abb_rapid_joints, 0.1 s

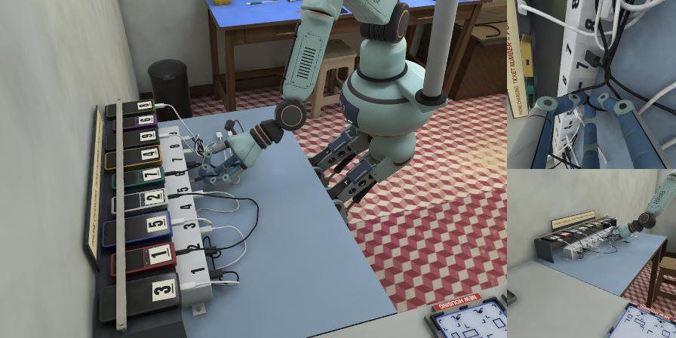R joints -38 43 96 54 -38 162, 594 360 33, 85 10 -52, -53 24 -82, 3, tips 0 -17 146, 5 2 146, -7 1 146. Torso joints 203. Base. Camera 655 1061 672, -18 -73 -66, -97 25 0
MoveAbsJ [-38.3,43.0,96.1,53.5,-37.9,161.7], vmax, fine, tool0;
g_MoveTo 3.3;
Set_thumb [0.0,-16.6,145.5];
Set_index [5.1,1.8,145.5];
Set_middle [-6.8,1.5,146.4];
Set_torso [203.3];
Set_base [0.0,0.0,0.0];

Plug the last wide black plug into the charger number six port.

MoveAbsJ [-36.7,41.1,97.9,47.7,-33.5,163.0], vmax, fine, tool0;
g_MoveTo 0.3;
Set_thumb [0.0,-11.3,143.0];
Set_index [3.0,2.9,145.1];
Set_middle [-4.1,-5.4,143.4];
Set_base [0.0,0.1,0.0];
